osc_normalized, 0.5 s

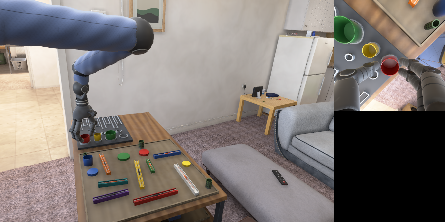R 666 -52 58, 0 1 -100, -100 -1 0, 49, tips 0 -37 177, 15 35 178, -15 35 178. Base. Camera -41 -923 616, 82 45 -35, 49 -87 5

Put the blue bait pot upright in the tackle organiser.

[-0.241, -0.315, 0.167, -0.008, -0.002, 0.213, 0.35, 0.000, 0.000, 0.000, 0.000, 0.000, 0.000, 0.000, 0.000, 0.000, 0.000, 0.000, 0.000]
